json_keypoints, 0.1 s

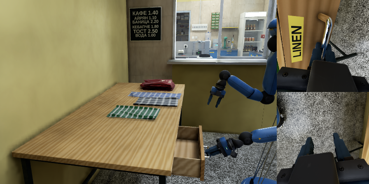R 458 -201 862, 30 1 -95, 95 0 30, 50. L 504 208 691, 87 0 -50, -50 -1 -87, 12. Base. Camera 611 1436 1359, 23 -94 -25, -97 -23 -2
{"right": {"points": [421.5, -202.2, 976.7, 424.7, -200.5, 851.8, 491.2, -200.5, 873.0]}, "left": {"points": [399.6, 208.5, 750.3, 495.8, 208.0, 676.8, 511.6, 208.2, 704.4]}, "base": [0.0, 0.0, 0.000]}

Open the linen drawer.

{"right": {"points": [419.9, -201.6, 977.6, 423.4, -200.1, 852.7, 489.9, -200.1, 874.0]}, "left": {"points": [381.0, 209.4, 750.5, 479.9, 209.1, 681.7, 489.9, 209.1, 699.0]}, "base": [0.2, 0.0, 0.000]}
